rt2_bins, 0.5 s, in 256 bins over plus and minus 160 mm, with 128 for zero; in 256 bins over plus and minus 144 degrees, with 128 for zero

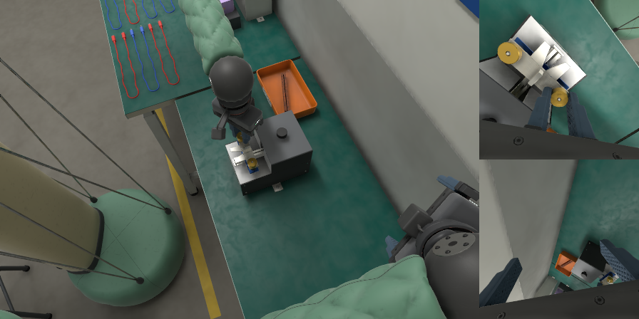R 898 -268 329, 22 56 -80, -61 -56 -56, 110. L 627 28 128, 0 0 -100, -75 66 0, 22. Base. Camera 666 -416 836, -6 47 -88, 99 -6 -10

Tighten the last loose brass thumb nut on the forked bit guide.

0 128 128 128 128 128 128 0 127 128 128 128 128 79 254 128 128 128
